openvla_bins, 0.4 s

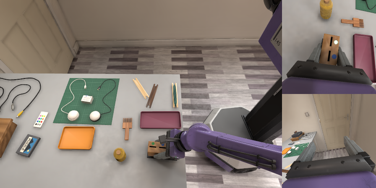R 213 -593 913, -98 -1 18, 11 -83 55, 94. L 71 221 721, -55 41 73, 12 -83 55, 48. Camera 765, -8 -56 -82

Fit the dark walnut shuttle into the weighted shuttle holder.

128 128 128 128 128 128 255 129 129 130 128 129 129 168
